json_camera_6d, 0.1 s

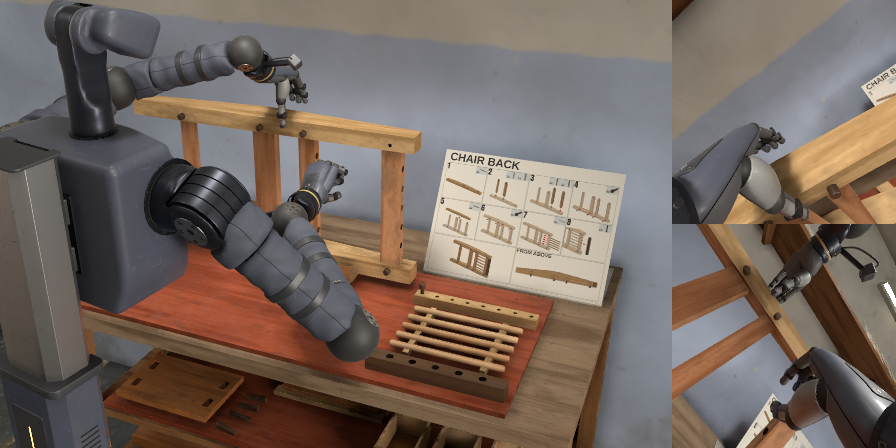R 1 -85 1842, 54 12 83, -1 -99 15, 14, tips 15 26 124, 15 67 125, 6 44 74, -10 40 66, -22 40 59. L -98 -259 1918, 17 79 59, -39 61 -69, 91, tips 15 6 124, 21 -99 126, 4 -99 125, -13 -100 122, -28 -100 105. Base. Camera 1000, -1 -90 -43
{"right": {"position": [0.001, -0.085, 1.842], "rotation": [-0.841, 0.094, 0.532, -0.014, -0.988, 0.154], "gripper": 0.014, "thumb": [0.015, 0.026, 0.124], "index": [0.015, 0.067, 0.125], "middle": [0.006, 0.044, 0.074], "ring": [-0.010, 0.040, 0.066], "little": [-0.022, 0.040, 0.059]}, "left": {"position": [-0.098, -0.259, 1.918], "rotation": [0.903, 0.113, -0.415, -0.393, 0.608, -0.690], "gripper": 0.091, "thumb": [0.015, 0.006, 0.124], "index": [0.021, -0.099, 0.126], "middle": [0.004, -0.099, 0.125], "ring": [-0.013, -0.100, 0.122], "little": [-0.028, -0.100, 0.105]}, "base": [0.000, 0.000, 0.000]}

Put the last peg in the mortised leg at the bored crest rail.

{"right": {"position": [0.029, -0.056, 1.841], "rotation": [-0.853, 0.084, 0.514, 0.080, -0.954, 0.289], "gripper": 0.015, "thumb": [0.015, 0.027, 0.125], "index": [0.014, 0.067, 0.126], "middle": [0.006, 0.044, 0.073], "ring": [-0.010, 0.040, 0.066], "little": [-0.021, 0.039, 0.060]}, "left": {"position": [-0.049, -0.249, 1.897], "rotation": [0.903, 0.113, -0.415, -0.393, 0.610, -0.689], "gripper": 0.090, "thumb": [0.015, 0.005, 0.124], "index": [0.021, -0.099, 0.125], "middle": [0.004, -0.099, 0.125], "ring": [-0.013, -0.100, 0.122], "little": [-0.027, -0.099, 0.106]}, "base": [0.000, 0.000, 0.000]}
